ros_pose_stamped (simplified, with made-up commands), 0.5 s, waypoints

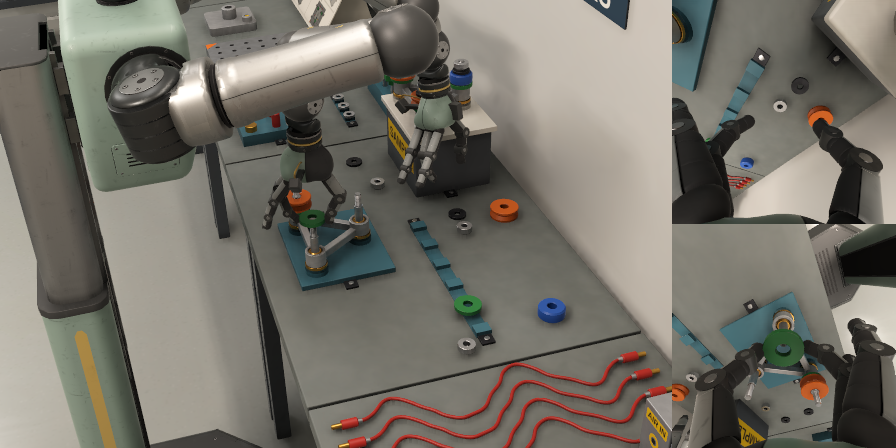R 316 -40 136, 1 1 -100, -93 37 0, 41, tips 0 -31 145, 23 78 145, 0 28 146, -23 78 145. L 605 53 129, 9 -17 -98, 86 52 -1, 68, tips 0 43 145, 23 -103 129, 0 -42 147, -23 -103 129. Base. Camera 45 -1434 1067, 18 81 -56, 96 -26 -6
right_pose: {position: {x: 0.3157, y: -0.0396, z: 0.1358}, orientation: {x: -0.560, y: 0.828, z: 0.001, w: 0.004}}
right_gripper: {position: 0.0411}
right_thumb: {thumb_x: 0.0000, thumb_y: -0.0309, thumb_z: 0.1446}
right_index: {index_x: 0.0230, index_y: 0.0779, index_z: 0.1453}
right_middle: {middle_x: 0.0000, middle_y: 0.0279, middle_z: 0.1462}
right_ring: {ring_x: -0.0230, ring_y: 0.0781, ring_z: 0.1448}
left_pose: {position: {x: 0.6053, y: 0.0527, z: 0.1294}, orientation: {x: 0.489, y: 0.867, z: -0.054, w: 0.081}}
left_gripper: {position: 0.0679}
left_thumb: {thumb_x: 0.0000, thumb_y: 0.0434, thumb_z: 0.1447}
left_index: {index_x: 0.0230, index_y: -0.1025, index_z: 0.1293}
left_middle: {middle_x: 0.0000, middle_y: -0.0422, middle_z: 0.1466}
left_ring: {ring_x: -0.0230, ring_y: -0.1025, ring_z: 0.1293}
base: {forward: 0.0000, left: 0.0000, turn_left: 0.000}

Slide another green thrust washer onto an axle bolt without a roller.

right_pose: {position: {x: 0.3157, y: -0.0400, z: 0.1357}, orientation: {x: -0.560, y: 0.828, z: 0.001, w: 0.003}}
right_gripper: {position: 0.0262}
right_thumb: {thumb_x: 0.0000, thumb_y: -0.0190, thumb_z: 0.1418}
right_index: {index_x: 0.0230, index_y: 0.0784, index_z: 0.1450}
right_middle: {middle_x: 0.0000, middle_y: 0.0104, middle_z: 0.1412}
right_ring: {ring_x: -0.0230, ring_y: 0.0777, ring_z: 0.1450}
left_pose: {position: {x: 0.7164, y: 0.0310, z: 0.0621}, orientation: {x: 0.271, y: 0.953, z: -0.041, w: 0.133}}
left_gripper: {position: 0.0681}
left_thumb: {thumb_x: 0.0000, thumb_y: 0.0436, thumb_z: 0.1445}
left_index: {index_x: 0.0230, index_y: -0.1020, index_z: 0.1295}
left_middle: {middle_x: 0.0000, middle_y: -0.0425, middle_z: 0.1467}
left_ring: {ring_x: -0.0230, ring_y: -0.1020, ring_z: 0.1295}
base: {forward: 0.0000, left: -0.0001, turn_left: 0.000}
